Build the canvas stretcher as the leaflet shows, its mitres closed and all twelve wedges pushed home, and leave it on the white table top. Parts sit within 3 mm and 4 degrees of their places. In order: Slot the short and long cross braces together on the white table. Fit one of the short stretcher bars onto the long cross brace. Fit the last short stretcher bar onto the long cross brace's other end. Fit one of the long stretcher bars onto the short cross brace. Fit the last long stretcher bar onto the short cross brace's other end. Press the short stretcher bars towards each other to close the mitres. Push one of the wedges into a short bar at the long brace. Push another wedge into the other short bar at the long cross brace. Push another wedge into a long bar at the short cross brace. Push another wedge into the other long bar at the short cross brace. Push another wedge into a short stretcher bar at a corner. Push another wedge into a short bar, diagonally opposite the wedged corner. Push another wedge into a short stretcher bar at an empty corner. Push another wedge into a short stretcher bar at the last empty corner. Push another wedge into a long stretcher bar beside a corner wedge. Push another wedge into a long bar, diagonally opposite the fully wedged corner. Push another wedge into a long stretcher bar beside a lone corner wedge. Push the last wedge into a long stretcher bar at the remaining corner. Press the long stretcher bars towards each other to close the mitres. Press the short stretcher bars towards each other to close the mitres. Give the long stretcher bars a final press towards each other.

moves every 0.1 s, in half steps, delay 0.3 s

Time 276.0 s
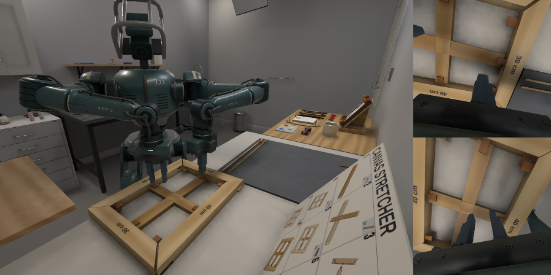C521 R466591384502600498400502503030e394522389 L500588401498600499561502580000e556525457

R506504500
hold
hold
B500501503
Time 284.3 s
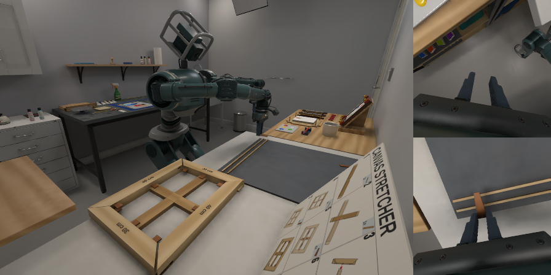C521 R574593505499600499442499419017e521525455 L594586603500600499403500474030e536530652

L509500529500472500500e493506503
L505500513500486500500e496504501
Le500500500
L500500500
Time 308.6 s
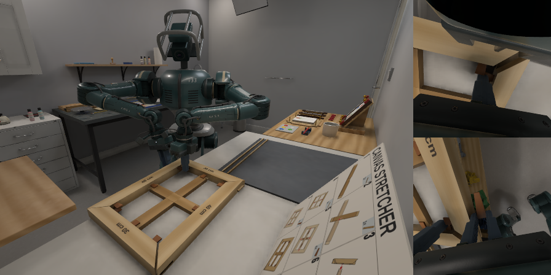C521 R457604435522596484421527555017e375529460 L478601423499600500558501582000e552540441

R513496495 L491500505
R511496496499500496500 L494500502
R511498496 L501496497501500502500
R508500499499500498500 L506492493
R503498503e502492499 L507478491e505500502
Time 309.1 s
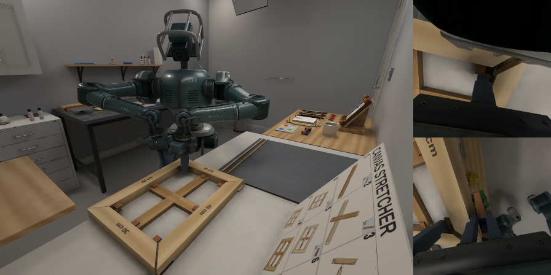C521 R458604435522596483421528555017e375530460 L478601423499600500558501582000e552540441

R496494506500500500500 L509462490501494502500e509480501
R490480508 L516456481503482503500e516472502
R488466509501498502500 L523456472508468505500
R498452501500492504500 L533466462515452507500
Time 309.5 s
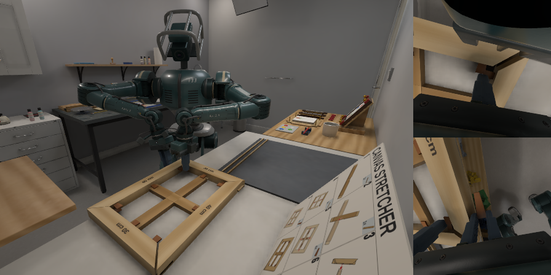C521 R458604435523596483421528555017e376528460 L479597422499600500558501582000e553538441

R512450493498482507500 L536478454519442505500
R530458484495466510500 L536486454519442504500
R543468477493452515500 L530490461516452502500
R548478475492444518500 L520492475511468502500
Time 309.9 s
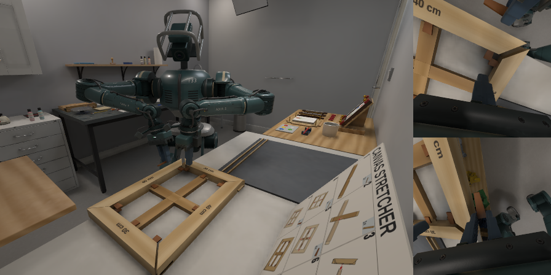C521 R457596436522596484419527552017e375524461 L485589416494600506534496594000e557536442

R548484473492444518500e564484476 L510496488506484500500
R537490479494456513500e551488483 L503498497502494499500
R527492486497470508500e534494489
R512496493499484503500e518498495 L500502500
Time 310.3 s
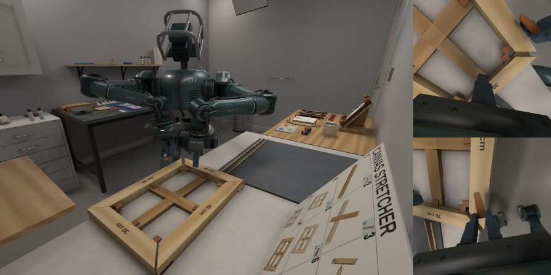C521 R466590432516598486404519520017e387520456 L490587409489598515505486599000e558536443

hold
hold
R500500500 L500498500
hold
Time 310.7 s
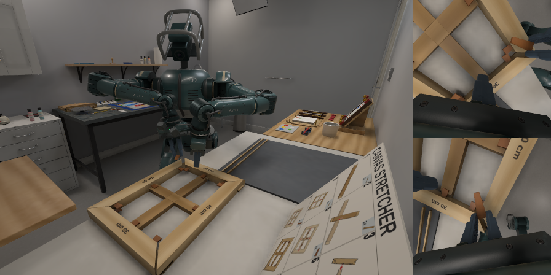C521 R471589429514598487401514500017e392519454 L490588408489598515503486599000e558536443

hold
hold
R502502499
R502502499501500502500
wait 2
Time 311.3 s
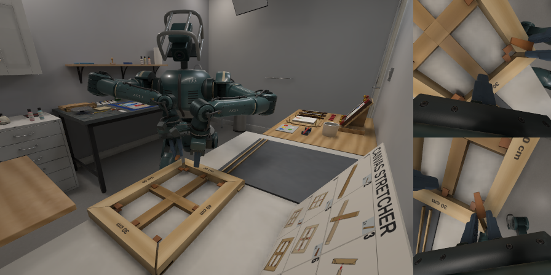C521 R471589429514598487401514501017e392519454 L490587408489598515504486599000e558536443

hold
B501499501
B505496503
B511492507
B517487510
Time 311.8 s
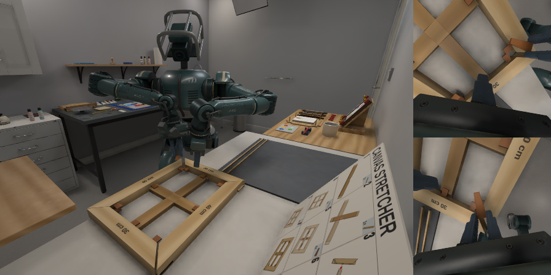C521 R471589429513598488401513500017e393519454 L490587408489598515504486599000e558536443

B522482514
B527478517
B532474520
B536471522
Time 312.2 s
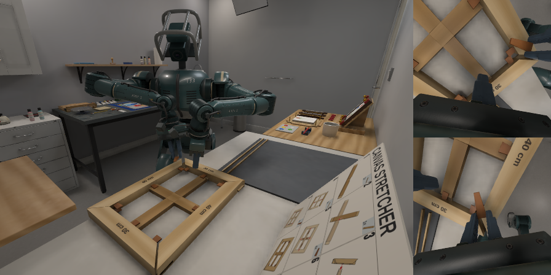C521 R469589424513598488401513498017e389519446 L489587404489598514501486599000e555536440

B540469524
B543467526
R500500500 B546465528
B547463530
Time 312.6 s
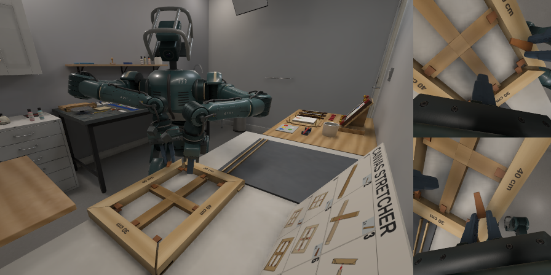C521 R463589412514598489401513492017e382519428 L484587393488598514496486599000e548536432

B548462530
B549462530
B549462530
B548463530
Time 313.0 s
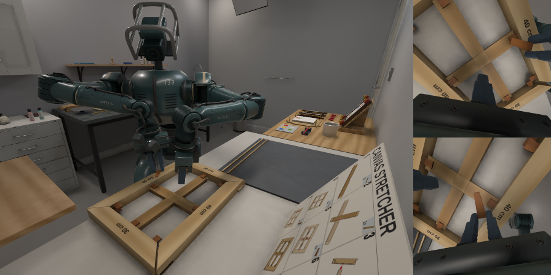C521 R456589394515598490402513484017e373519403 L478587377487598513487486598000e539536421

B546464528
B544466526
B540468525
B537471523
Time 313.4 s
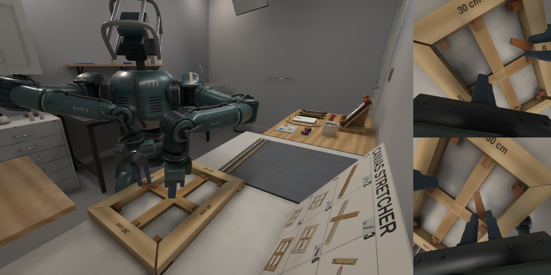C521 R450589375516598491404514476017e367519377 L474587360486598512479486597000e530536409

B533474521
B528478517
B523482514
B517486511
